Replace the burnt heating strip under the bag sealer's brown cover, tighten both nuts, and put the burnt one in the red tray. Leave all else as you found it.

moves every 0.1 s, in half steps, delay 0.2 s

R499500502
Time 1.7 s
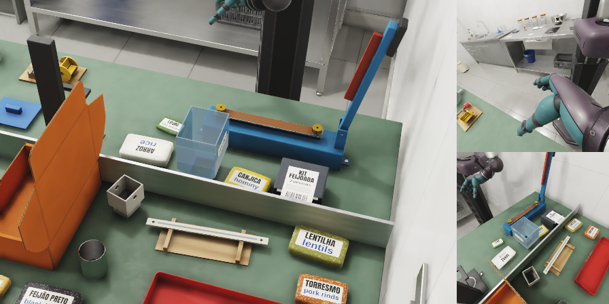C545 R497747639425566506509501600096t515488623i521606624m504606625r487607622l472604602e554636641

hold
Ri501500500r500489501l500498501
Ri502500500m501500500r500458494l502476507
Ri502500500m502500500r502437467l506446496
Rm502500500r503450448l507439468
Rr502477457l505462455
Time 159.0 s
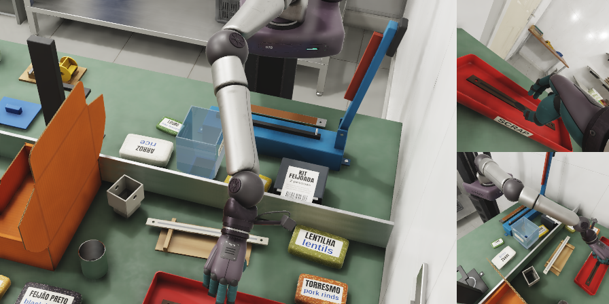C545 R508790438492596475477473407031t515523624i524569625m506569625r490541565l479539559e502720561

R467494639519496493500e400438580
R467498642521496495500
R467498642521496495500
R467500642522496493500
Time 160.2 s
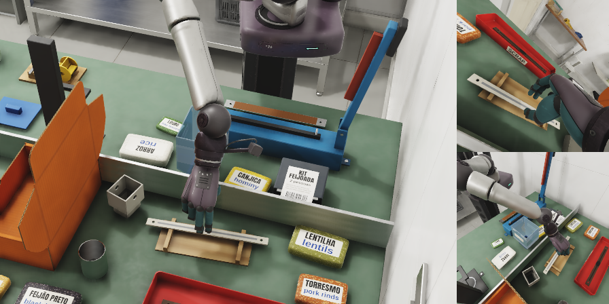C545 R497793489500600499480499402029t515525625i524569625m506569625r490540566l479539560e473701591

hold
hold
R500516500500498500500t500499500i500501500m500502500
R501532498500496500500
R501544498
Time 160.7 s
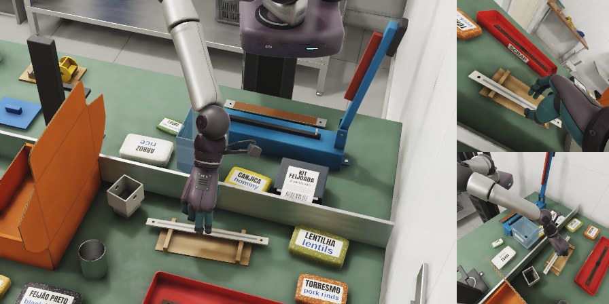C545 R496794489500600500481500402030t515525625i524569625m506569625r490540566l479539560e473701591

R501542498t500499500
R502530501
hold
hold
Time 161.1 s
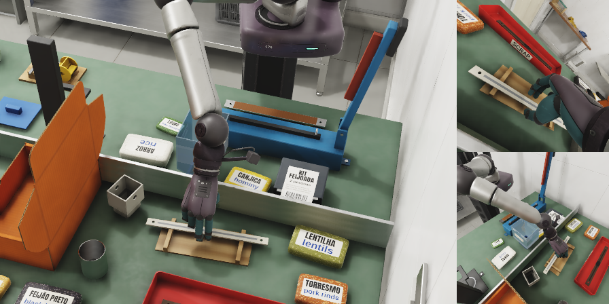C545 R497800489500600500482500402032t515523625i524570625m506571625r490540566l479539560e473705589

hold
R502500501
hold
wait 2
Rt500506500i500495500m500495500
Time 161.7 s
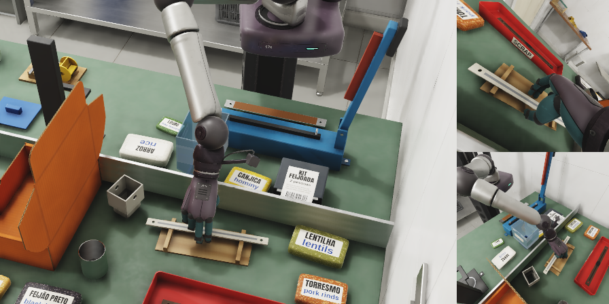C545 R496802489500600500482500402032t515523625i524570625m506571625r490540566l479539560e473706589

hold
Ri500495500m500495500
Rt500505500i500495500m500495500
Rt500504500i500495500m500495500
Rt500504500i500495500m500495500
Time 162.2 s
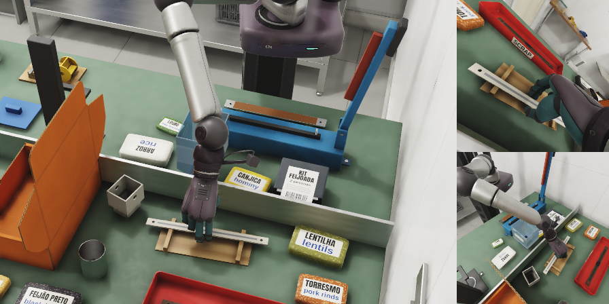C545 R496802489500600500482500402021t515529625i524565625m506565625r490540566l479539560e473706589

Rt500503499i500498499m500499499
Rt501509497i499497498m500498498r500500499l500500499
Rt501514496i499495498m500496498r500500497l501500497
Rt501515495i499493498m500494498
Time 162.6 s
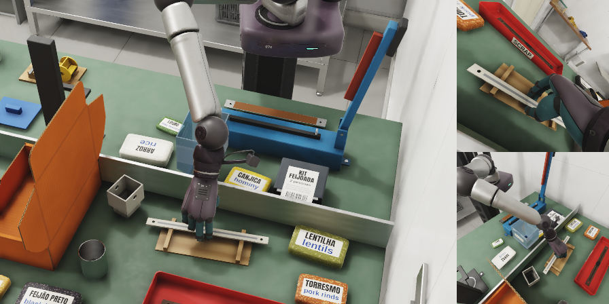C545 R496801489500600500482500402017t515530625i524562625m506563625r490540566l479539560e473706589

R502488501r500500497l501501497
R502474501m500493497r500500497l501500497
R502460501i498492498l500500498e498482511
R501452503r500500497l500500498
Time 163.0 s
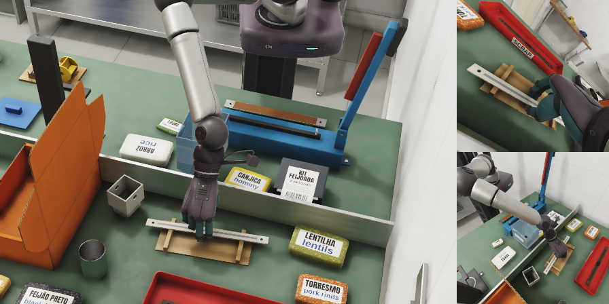C545 R496801488500600500482500402015t515532624i524562625m506563625r490540562l479540556e473705589

R501458503
Rt502513496r500501497l500501498
hold
hold
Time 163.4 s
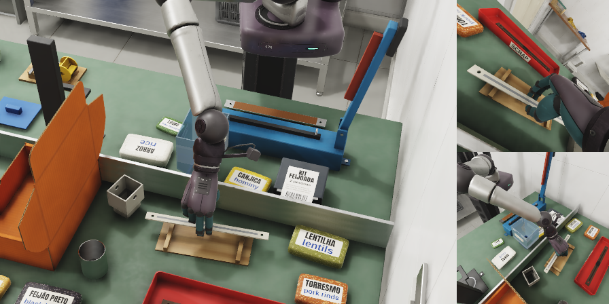C545 R496795489500600500482500402015t515532624i523562626m507563625r490540559l479540554e473702591

Rr500501498l500501498
hold
hold
R501474503494502501500r499501499
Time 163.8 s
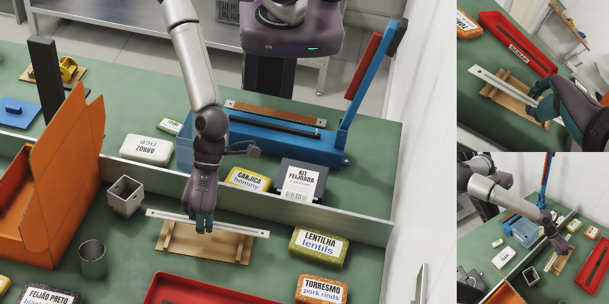C545 R497794488500600500482500402015t515532624i523562626m507563625r490542557l478541551e473702591

R504448505489504502500
R509410511482506502500e497444537
R518384519476506503500e495434550
R533368530472508503500e495428562
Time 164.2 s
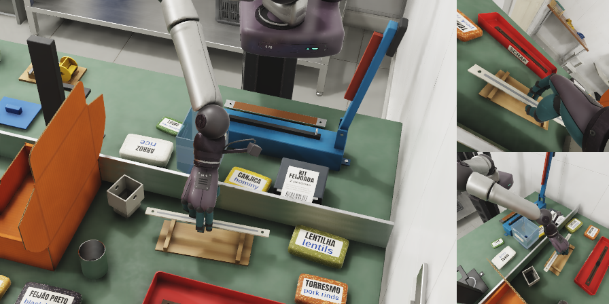C545 R496790489499600497481497402015t515532624i523562626m507563625r490542556l478541551e473698593

R548366540469508503500e495430564
R561372549469508503500e498438561
R566382552471508504500e500444558
R560404547476506503500e503458545
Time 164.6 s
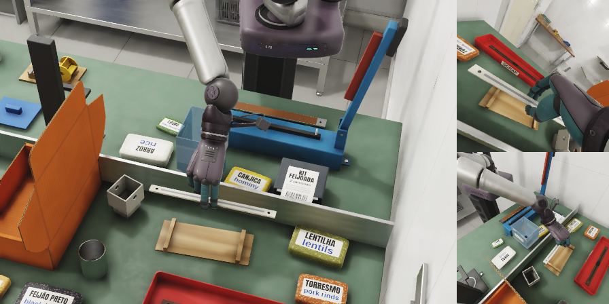C545 R501771492497598483477483404015t515532624i523562626m507563625r490542556l478541551e472687602

R549426538482506502500e505468532
R534452525
hold
hold
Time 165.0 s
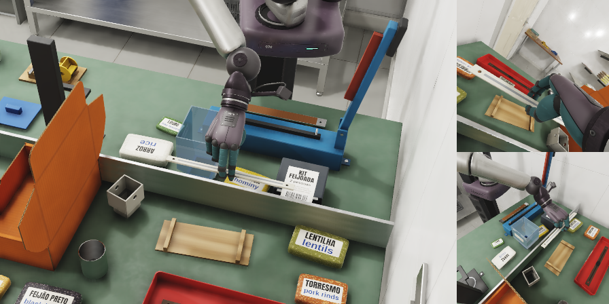C545 R510757498495595471474470408015t515532624i523562626m507562625r490542556l478541551e472681608

hold
hold
hold
hold
